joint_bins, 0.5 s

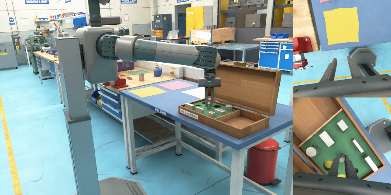R joints 81 43 -97 95 82 -78 1, 627 -267 70, -1 0 -100, -78 62 0, 19. L joints 100 89 -91 137 -83 96 -123, 361 440 248, 0 0 -100, 15 -99 0, 41. Torso joints 797. Base. Camera -264 -1387 566, 38 88 -30, 91 -41 -5

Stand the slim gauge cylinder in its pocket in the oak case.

128 128 128 129 128 127 128 68 128 128 128 128 128 128 128 81 128 128 128 128
